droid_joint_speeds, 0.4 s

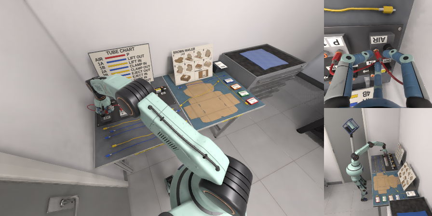R joints -32 60 52 5 54 -31, 595 406 84, 10 19 -98, 48 85 22, 27, tips 0 -22 147, 19 11 147, -19 11 146. Torso joints 315. Base. Head -20 53. Camera 39 185 709, 56 -21 -80, -34 -94 0

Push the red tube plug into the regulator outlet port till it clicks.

[-0.01, 0.07, -0.16, -0.04, 0.16, 0.05, 0.81, 0.000, 0.000, 0.000, 0.000, 0.000, 0.000, 0.000, 0.000, 0.000, 0.000, 0.000, 0.000, 0.000, 0.00, 0.00]
